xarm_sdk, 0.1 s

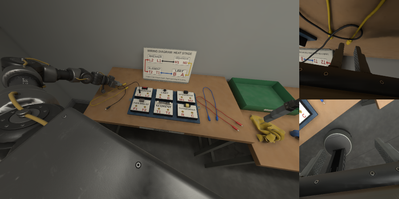R 435 -303 340, 0 0 -100, 0 -100 0, 110. L 547 557 47, 68 -20 -71, 28 96 0, 23. Base. Head 28 53. Camera 115 35 641, 54 29 -79, 47 -88 0
right.set_servo_cartesian([435.2, -303.2, 340.0, -180.0, 0.0, 0.0])
right.set_gripper_position(850)
left.set_servo_cartesian([546.6, 557.5, 47.1, -179.9, 45.1, 163.9])
left.set_gripper_position(182)
base.move(0.0, 0.0, 0.0)
head.move(28.0, 52.6)

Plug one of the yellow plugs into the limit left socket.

right.set_servo_cartesian([435.9, -303.3, 339.7, -180.0, 0.0, 0.0])
left.set_servo_cartesian([571.7, 552.2, 32.8, -179.9, 45.1, 159.4])
base.move(-0.1, 0.0, 0.0)
head.move(27.9, 52.6)
